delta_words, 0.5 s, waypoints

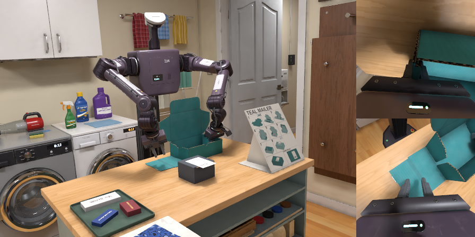R -116 451 1411, 17 88 44, 96 -24 11, 30. L 160 496 1627, -17 92 36, -80 8 -60, 14. Base. Camera 1366, -1 20 98, 100 5 0

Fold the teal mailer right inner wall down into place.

R left 66 down 30 near 49 tipnear 28 ccw 27 tipleft 4 L left 1 down 10 away 4 tipaway 3 tipleft 1 close 4 B500500500
